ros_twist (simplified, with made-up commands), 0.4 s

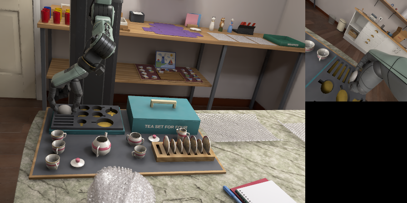R 495 -187 56, 2 0 -100, -11 -99 0, 27, tips 19 24 149, 19 86 150, 8 54 76, -13 51 67. Base. Camera 1435 -238 557, -84 34 -43, 31 94 14

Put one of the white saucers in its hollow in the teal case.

twist: {linear: {x: 0.000, y: 0.000, z: 0.000}, angular: {x: 0.00, y: 0.00, z: 0.00}}
gripper: {position: 0.027}
thumb: {thumb_x: -0.001, thumb_y: -0.029, thumb_z: 0.005}
index: {index_x: -0.003, index_y: 0.025, index_z: 0.004}
middle: {middle_x: 0.000, middle_y: 0.000, middle_z: 0.000}
ring: {ring_x: 0.000, ring_y: 0.000, ring_z: 0.000}
cmd_vel: {linear: {x: 0.000, y: 0.000}, angular: {z: 0.000}}
